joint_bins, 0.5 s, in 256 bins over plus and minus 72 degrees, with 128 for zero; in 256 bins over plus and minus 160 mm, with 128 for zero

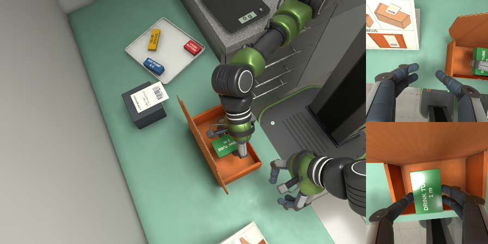R joints -25 11 90 32 -76 113, 527 35 898, 15 -1 -99, -4 -100 1, 50, tips 0 -32 145, 12 34 147, -12 35 146. L joints 11 -4 117 44 -98 84, 493 214 966, 34 0 -94, 0 -100 0, 33, tips 0 26 145, 12 -24 146, -12 -25 147. Torso joints 713. Base. Camera 669 244 1656, -6 -40 -91, -90 42 -13

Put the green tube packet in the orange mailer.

127 130 107 132 145 117 70 128 128 128 128 128 128 128 128 128 128 128 128 128 128 128 67 128 128 128 128 128 128 128 128 128 128 128 128 128
